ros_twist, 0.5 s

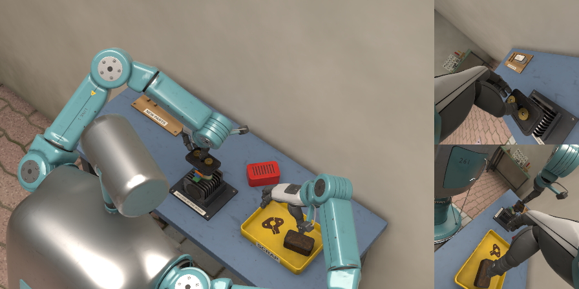R 438 -228 183, 0 1 -100, -1 100 1, 96, tips 15 -11 123, 21 104 124, 4 104 125. L 458 74 172, 0 0 -100, -26 -97 0, 25, tips 15 -27 124, 21 -67 125, 4 -67 125. Base. Camera -411 -739 1680, 48 41 -78, 66 -75 1

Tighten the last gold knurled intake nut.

right_twist: {linear: {x: 0.000, y: 0.000, z: 0.000}, angular: {x: 0.00, y: 0.00, z: 0.00}}
right_gripper: {position: 0.096}
right_thumb: {thumb_x: 0.000, thumb_y: 0.000, thumb_z: 0.000}
right_index: {index_x: 0.000, index_y: 0.000, index_z: 0.000}
right_middle: {middle_x: 0.000, middle_y: 0.000, middle_z: 0.000}
left_twist: {linear: {x: -0.001, y: 0.000, z: -0.013}, angular: {x: 0.00, y: 0.01, z: 0.53}}
left_gripper: {position: 0.015}
left_thumb: {thumb_x: 0.000, thumb_y: 0.005, thumb_z: 0.000}
left_index: {index_x: 0.000, index_y: 0.012, index_z: 0.000}
left_middle: {middle_x: 0.000, middle_y: 0.010, middle_z: 0.001}
cmd_vel: {linear: {x: 0.000, y: 0.000}, angular: {z: 0.000}}
